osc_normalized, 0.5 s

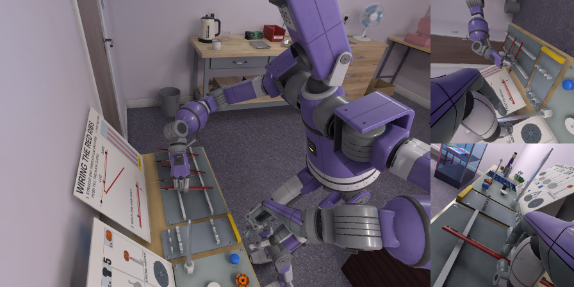R 495 -40 19, -5 21 -98, 15 97 19, 0, tips 17 36 106, 19 57 108, 7 43 68, -10 42 61. L 416 309 212, 72 1 -69, -1 100 0, 5, tips 15 -33 124, 15 -61 126, 6 -44 74, -10 -40 66. Base. Camera 611 585 710, -26 -76 -60, -96 28 7

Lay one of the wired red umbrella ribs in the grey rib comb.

[-0.021, 0.248, 0.145, 0.185, 0.049, 0.042, 1.00, 0.000, 0.000, 0.000, 0.000, 0.000, 0.000, 0.000, 0.000, 0.000, 0.000, 0.000, 0.000, 0.000, 0.000, 0.000, 0.000, 0.000, 0.000, 0.90, 0.000, 0.000, 0.000, 0.000, 0.000, 0.000, 0.000, 0.000, 0.000, 0.000, 0.000, 0.000, 0.000, 0.000, 0.000]
